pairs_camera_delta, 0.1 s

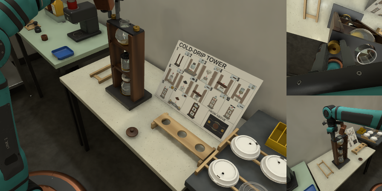R -125 -340 987, 0 75 66, 96 20 -22, 25. Base. Camera 804, 0 -75 -67

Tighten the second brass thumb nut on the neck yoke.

position x=+0 y=+0 z=+0 rotation rx=+0.0 ry=+0.3 rz=+0.3 grip=-6 | base forward=+0 left=+0 turn_left=+0.0
